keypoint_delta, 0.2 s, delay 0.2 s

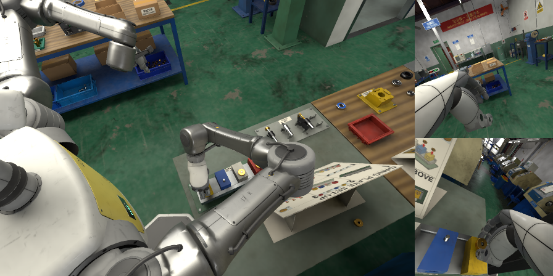R -74 775 273, 1 100 1, 4 1 -100, 21, tips 16 32 134, 25 70 135, 7 69 135, -11 47 60. L -306 521 714, 14 93 35, 48 24 -84, 33, tips 15 -26 134, 26 -75 135, 7 -75 135, -11 -43 71. Base. Camera 880, -7 84 54, 100 9 0

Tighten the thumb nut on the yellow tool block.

R501500499521501476478501523t501517495i499493498m500492497r500499500 L500500500502501496498499504t500500500i500500500r500500500 B500500500
